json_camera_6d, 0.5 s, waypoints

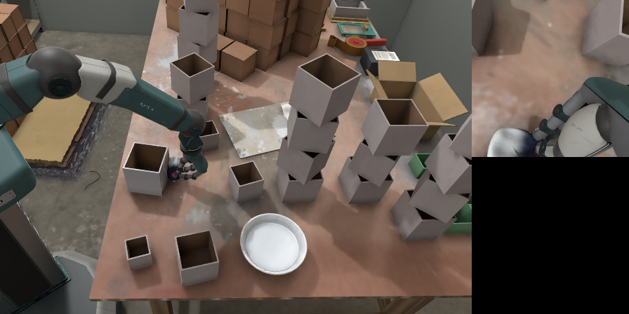R -170 49 1127, -66 43 62, 73 54 41, 0, tips 11 35 124, 23 45 124, 5 49 126. Base. Camera 1709, 8 -67 -74
{"arm": {"position": [-0.170, 0.049, 1.127], "rotation": [0.162, -0.723, 0.671, 0.734, 0.543, 0.408], "gripper": 0.000, "thumb": [0.011, 0.035, 0.124], "index": [0.023, 0.045, 0.124], "middle": [0.005, 0.049, 0.126]}, "base": [0.000, 0.000, 0.000]}

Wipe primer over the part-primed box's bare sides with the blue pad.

{"arm": {"position": [-0.164, 0.052, 1.158], "rotation": [0.164, -0.725, 0.669, 0.738, 0.540, 0.405], "gripper": 0.000, "thumb": [0.017, 0.053, 0.118], "index": [0.020, 0.038, 0.121], "middle": [0.004, 0.042, 0.122]}, "base": [0.000, 0.000, 0.000]}
